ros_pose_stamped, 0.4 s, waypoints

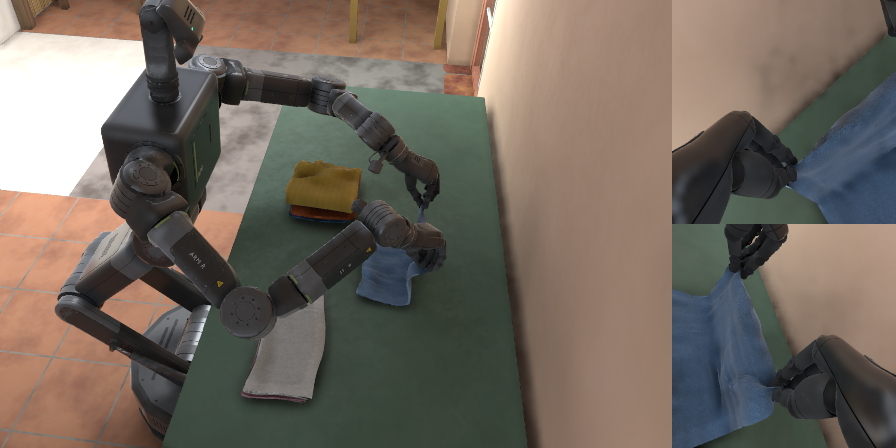R 608 -141 933, 17 0 -99, 70 71 12, 0, tips 16 43 124, 22 56 127, 5 41 121, -13 47 121, -28 49 109. L 608 64 933, 17 0 -99, -98 14 -17, 0, tips 15 -39 125, 22 -53 126, 3 -49 126, -12 -47 122, -28 -49 110. Base. Camera 513 -1055 1878, -8 73 -68, 99 13 2
right_pose: {position: {x: 0.6080, y: -0.1410, z: 0.9327}, orientation: {x: 0.381, y: 0.921, z: 0.033, w: 0.079}}
right_gripper: {position: 0.0000}
right_thumb: {thumb_x: 0.0156, thumb_y: 0.0433, thumb_z: 0.1242}
right_index: {index_x: 0.0223, index_y: 0.0556, index_z: 0.1269}
right_middle: {middle_x: 0.0049, middle_y: 0.0407, middle_z: 0.1212}
right_ring: {ring_x: -0.0126, ring_y: 0.0469, ring_z: 0.1214}
right_little: {little_x: -0.0278, little_y: 0.0490, little_z: 0.1087}
left_pose: {position: {x: 0.6078, y: 0.0641, z: 0.9335}, orientation: {x: -0.655, y: 0.751, z: -0.055, w: 0.066}}
left_gripper: {position: 0.0000}
left_thumb: {thumb_x: 0.0148, thumb_y: -0.0394, thumb_z: 0.1246}
left_index: {index_x: 0.0220, index_y: -0.0530, index_z: 0.1265}
left_middle: {middle_x: 0.0027, middle_y: -0.0492, middle_z: 0.1261}
left_ring: {ring_x: -0.0122, ring_y: -0.0468, ring_z: 0.1218}
left_little: {little_x: -0.0279, little_y: -0.0491, little_z: 0.1097}
base: {forward: 0.0000, left: 0.0000, turn_left: 0.000}

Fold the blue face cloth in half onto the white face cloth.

right_pose: {position: {x: 0.6479, y: -0.1420, z: 0.8981}, orientation: {x: 0.379, y: 0.918, z: 0.042, w: 0.103}}
right_thumb: {thumb_x: 0.0221, thumb_y: 0.0867, thumb_z: 0.0945}
right_index: {index_x: 0.0182, index_y: 0.0249, index_z: 0.1112}
right_middle: {middle_x: 0.0051, middle_y: 0.0365, middle_z: 0.1186}
right_ring: {ring_x: -0.0126, ring_y: 0.0468, ring_z: 0.1214}
right_little: {little_x: -0.0278, little_y: 0.0494, little_z: 0.1092}
left_pose: {position: {x: 0.6473, y: 0.0648, z: 0.8989}, orientation: {x: -0.652, y: 0.750, z: -0.070, w: 0.088}}
left_thumb: {thumb_x: 0.0217, thumb_y: -0.0856, thumb_z: 0.0953}
left_index: {index_x: 0.0179, index_y: -0.0234, index_z: 0.1110}
left_middle: {middle_x: 0.0059, middle_y: -0.0340, middle_z: 0.1172}
left_little: {little_x: -0.0278, little_y: -0.0495, little_z: 0.1097}
